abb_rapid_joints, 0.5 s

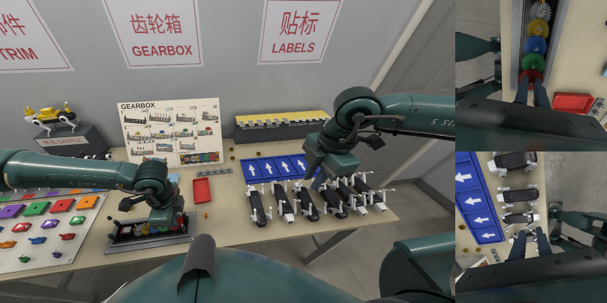R joints 124 70 -119 131 -80 85 -37, 331 -272 202, -1 0 -100, -100 -8 1, 21. L joints 92 37 -114 123 -102 71 -9, 342 124 61, 0 0 -100, 100 -10 0, 13. Torso joints 399. Base. Head -8 42. Camera 112 -12 534, 74 -10 -67, -14 -99 0
T_ROB_R: MoveAbsJ [123.6,70.3,-119.2,131.4,-79.8,85.2,-36.8], vmax, fine, tool0;
T_ROB_R: g_MoveTo 21.4;
T_ROB_L: MoveAbsJ [91.7,37.5,-113.5,122.8,-101.5,70.6,-8.5], vmax, fine, tool0;
T_ROB_L: g_MoveTo 12.6;
Set_torso [399.0];
Set_base [0.0,0.0,0.0];
Set_head [-8.0,41.9];

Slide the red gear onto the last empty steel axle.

T_ROB_L: MoveAbsJ [91.6,37.5,-113.6,122.8,-101.6,70.5,-8.5], vmax, fine, tool0;
T_ROB_L: g_MoveTo 27.6;
Set_base [0.1,0.0,0.0];
Set_head [-8.0,41.8];
